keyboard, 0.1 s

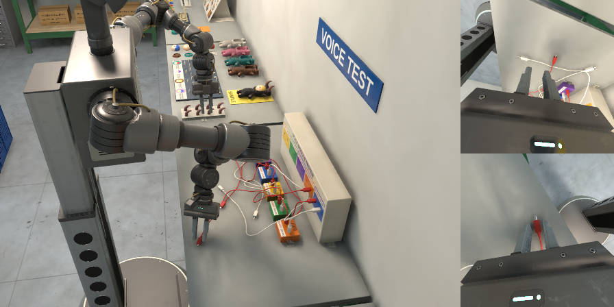R -98 1062 939, -9 88 -46, -98 0 20, 24. L -97 934 1539, 5 94 -34, 97 3 24, 24. Base. Camera 1086, 0 60 80, 100 0 0

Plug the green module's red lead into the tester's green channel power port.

R> f1
